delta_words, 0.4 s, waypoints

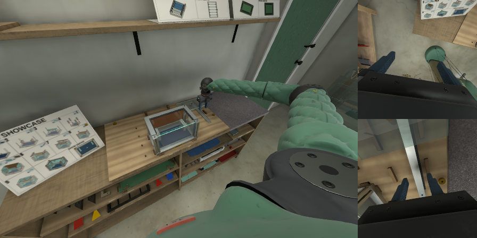R 198 603 769, 0 100 0, 89 0 45, 48. L -733 104 35, 0 100 0, 89 0 45, 110. Base. Head -27 43. Camera 1539, 0 69 72, 100 0 0

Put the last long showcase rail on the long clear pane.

R left 23 down 27 away 45 L left 1 away 1 tipaway 0 B500500500 E501500
